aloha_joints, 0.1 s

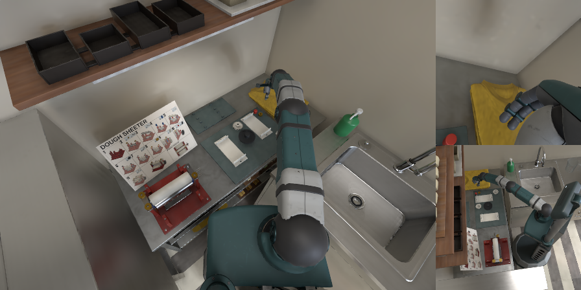R joints 8 82 35 27 0, 841 -98 194, 0 0 -100, 99 -15 0, 37, tips 15 21 124, 24 73 125, 7 73 125. Torso joints 884. Base. Camera 8 175 971, 53 0 -85, 1 -100 0
[0.145, 1.429, 0.608, 0.463, 0.001, 0.39, 0.015, 0.021, 0.124, 0.024, 0.073, 0.125, 0.007, 0.073, 0.125, 0.884, 0.000, 0.000, 0.000]

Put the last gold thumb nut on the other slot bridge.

[0.145, 1.420, 0.622, 0.455, 0.001, 0.39, 0.015, 0.021, 0.125, 0.024, 0.072, 0.125, 0.007, 0.073, 0.125, 0.881, 0.000, 0.000, 0.000]
